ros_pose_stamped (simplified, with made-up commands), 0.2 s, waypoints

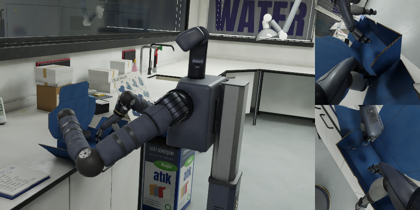R 430 1 55, -16 -8 -98, 88 43 -18, 96, tips 15 -12 123, 21 105 124, 4 106 125, -12 107 121, -28 104 102. L 552 159 44, 39 1 -92, -5 100 -1, 0, tips 15 -39 124, 17 -50 125, 6 -45 63, -10 -43 56, -22 -42 51. Base. Camera -349 1374 622, 37 -90 -23, -92 -39 6
right_pose: {position: {x: 0.4299, y: 0.0010, z: 0.0547}, orientation: {x: -0.528, y: -0.845, z: 0.075, w: 0.048}}
right_gripper: {position: 0.0960}
right_thumb: {thumb_x: 0.0152, thumb_y: -0.0124, thumb_z: 0.1230}
right_index: {index_x: 0.0209, index_y: 0.1053, index_z: 0.1243}
right_middle: {middle_x: 0.0040, middle_y: 0.1060, middle_z: 0.1254}
right_ring: {ring_x: -0.0124, ring_y: 0.1067, ring_z: 0.1214}
right_little: {little_x: -0.0281, little_y: 0.1042, little_z: 0.1023}
left_pose: {position: {x: 0.5517, y: 0.1593, z: 0.0437}, orientation: {x: -0.026, y: 0.980, z: -0.001, w: 0.197}}
left_gripper: {position: 0.0000}
left_thumb: {thumb_x: 0.0152, thumb_y: -0.0393, thumb_z: 0.1237}
left_index: {index_x: 0.0167, index_y: -0.0504, index_z: 0.1253}
left_middle: {middle_x: 0.0063, middle_y: -0.0451, middle_z: 0.0627}
left_ring: {ring_x: -0.0100, ring_y: -0.0427, ring_z: 0.0556}
left_little: {little_x: -0.0218, little_y: -0.0416, little_z: 0.0511}
base: {forward: 0.0000, left: 0.0000, turn_left: 0.000}

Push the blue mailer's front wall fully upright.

right_pose: {position: {x: 0.4383, y: 0.0016, z: 0.0237}, orientation: {x: -0.526, y: -0.843, z: 0.095, w: 0.060}}
right_thumb: {thumb_x: 0.0152, thumb_y: -0.0104, thumb_z: 0.1240}
right_index: {index_x: 0.0210, index_y: 0.1033, index_z: 0.1253}
right_middle: {middle_x: 0.0040, middle_y: 0.1050, middle_z: 0.1254}
right_ring: {ring_x: -0.0124, ring_y: 0.1047, ring_z: 0.1214}
right_little: {little_x: -0.0281, little_y: 0.1032, little_z: 0.1033}
left_pose: {position: {x: 0.5528, y: 0.1607, z: 0.0368}, orientation: {x: -0.026, y: 0.981, z: 0.001, w: 0.191}}
left_gripper: {position: 0.0006}
left_thumb: {thumb_x: 0.0242, thumb_y: -0.0722, thumb_z: 0.1067}
left_index: {index_x: 0.0239, index_y: -0.0181, index_z: 0.1069}
left_middle: {middle_x: 0.0063, middle_y: -0.0451, middle_z: 0.0626}
left_ring: {ring_x: -0.0101, ring_y: -0.0430, ring_z: 0.0552}
left_little: {little_x: -0.0211, little_y: -0.0408, little_z: 0.0519}
base: {forward: 0.0001, left: 0.0000, turn_left: 0.000}
